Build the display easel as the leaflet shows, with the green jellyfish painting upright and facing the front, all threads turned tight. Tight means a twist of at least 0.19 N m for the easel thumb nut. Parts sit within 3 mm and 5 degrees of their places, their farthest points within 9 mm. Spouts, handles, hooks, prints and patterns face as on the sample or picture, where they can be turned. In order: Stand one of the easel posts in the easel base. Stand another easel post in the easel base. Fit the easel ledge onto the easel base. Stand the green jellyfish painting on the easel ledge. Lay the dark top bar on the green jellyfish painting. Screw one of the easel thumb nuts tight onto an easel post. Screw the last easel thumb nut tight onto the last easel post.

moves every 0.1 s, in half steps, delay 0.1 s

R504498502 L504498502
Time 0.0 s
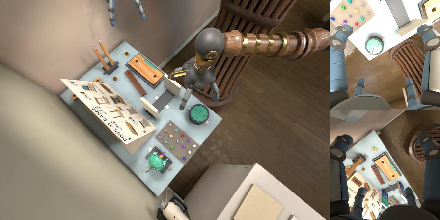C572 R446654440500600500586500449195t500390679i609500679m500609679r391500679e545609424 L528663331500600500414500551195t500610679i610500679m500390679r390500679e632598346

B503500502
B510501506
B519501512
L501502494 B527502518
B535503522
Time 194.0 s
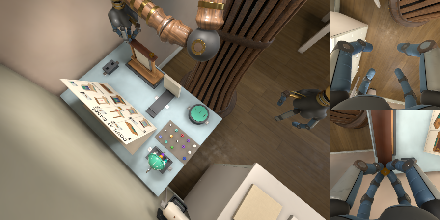C572 R448670410500600500400500503018t500482678i520498677m503519678r482502678e529609346 L642680305500600500458500591090t500555679i555500679m500445679r446500679e737583340

Rt502516490m485476484
Rt502516491
Rt502517491
Rt502517491i476514485
Rt502517490m485476484
R499498502500516500500t502517490
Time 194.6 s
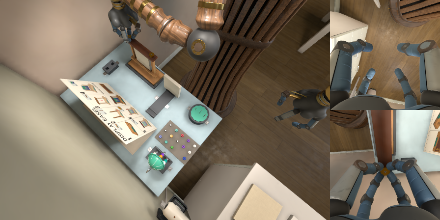C572 R448670410500600500400500503018t500481678i520499678m502519678r482501678e529609346 L642680305500600500458500591090t500555679i555500679m500445679r446500679e737583340

R499498502500538500500t502517490
R499498502500538500500t502517490
R499498502500520500500t502517490
Rt502517490
R499498504t502517490i476514484
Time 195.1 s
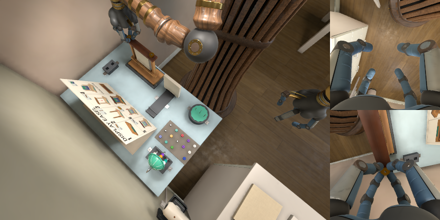C572 R448670410500600500402500522018t500481678i520499678m501519678r482501678e526606342 L642680305500600500458500591090t500555679i555500679m500445679r446500679e737583340

Rt502517490
Rt502517490
Rt502512494i482508490m491482490r517491490
R499496502t500504498i495503497m497495497r505497497
Rt500499500i501500500m500501500r499500500
Rt500499500i501501500m499501500
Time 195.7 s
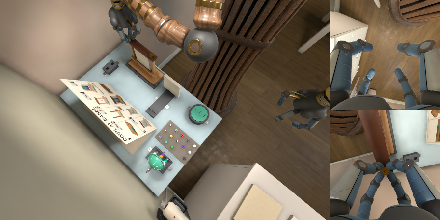C572 R448669410500600500402500522020t500481679i521498678m502520678r481502678e526606342 L642680305500600500458500591090t500555679i555500679m500445679r446500679e737583340

Rt500498500i501501500m498501500r498499500
Rt500498499i502501499m499502499r498499499
Rt500493499i506501499m499506499r493499499
Rt500488500i512501500m499512500r487499500
R500496503t500484500i517501501m499516501r483499501
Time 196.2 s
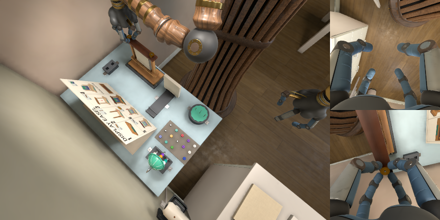C572 R448669410500600500403500523030t500475678i525499677m501525678r476501678e525605342 L642680305500600500458500591090t500555679i555500679m500445679r446500679e737583340

R500478503t500483500i519501501m499519501r481499501
R503462502500494500500t500485500i517500501m500517501r483499501
R510456503500472500500i510500500m500511500e508504503
R519460501498450499500e511500498
R527466500498432499500i501500500r498500500e528514513
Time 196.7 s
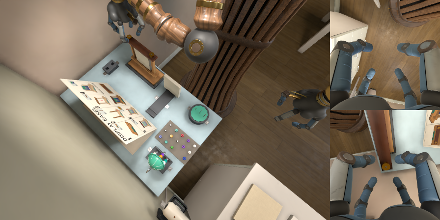C572 R450661410500600500400500509075t500453679i548500679m500547679r453500679e526605342 L642680305500600500458500591090t500555679i555500679m500445679r446500679e737583340

R530472500500422500500e551534535
R534478500500418500500e560544551
R534480500498418499500e559542555
R534482500500418497500e556536556
R537484500500418497500e552528548
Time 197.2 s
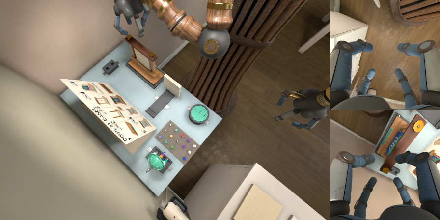C572 R459654409499600500421499439077t500452679i548500679m500548679r452500679e539614351 L642680305500600500458500591090t500555679i555500679m500445679r446500679e737583340

R538484498498418499500e544512522
R538484498498420499500e534494495
R541484498500428497500e530484482
R541484498501438498500e530484482
R534486500500452500500e527488487
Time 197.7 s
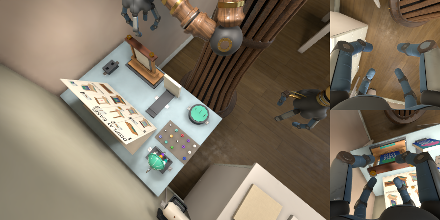C572 R470649408500600500483500401077t500452679i548500679m500548679r452500679e551615355 L642680305500600500458500591090t500555679i555500679m500445679r446500679e737583339

R523490502500468500500e519490491
R510496503501484498500e508494496
R502500504e501498498
hold
hold
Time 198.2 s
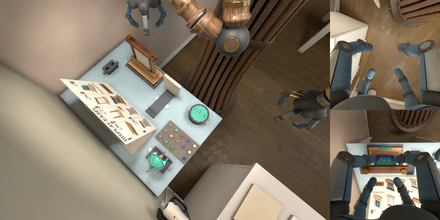C572 R475647408500600500504500400077t500452679i548500679m500548679r452500679e555613353 L642680305500600500458500591090t500555679i555500679m500445679r446500679e737583339

hold
hold
hold
R499502502
hold
hold
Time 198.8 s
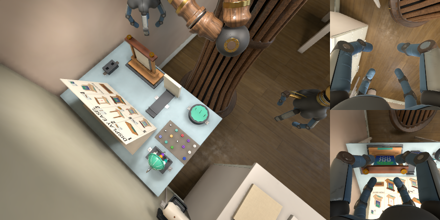C572 R475648408500600500504500400077t500452679i548500679m500548679r452500679e555613353 L642680305500600500458500591090t500555679i555500679m500445679r446500679e737583339

hold
hold
hold
hold
hold
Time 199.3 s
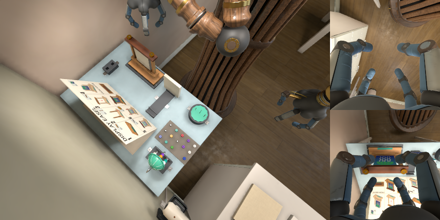C572 R475648408500600500504500400077t500452679i548500679m500548679r452500679e555613353 L642680305500600500458500591090t500555679i555500679m500445679r446500679e737583339

hold
hold
hold
hold
hold
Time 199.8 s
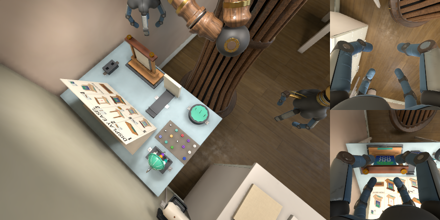C572 R475648408500600500504500400077t500452679i548500679m500548679r452500679e555613353 L642680305500600500458500591090t500555679i555500679m500445679r446500679e737583339

done
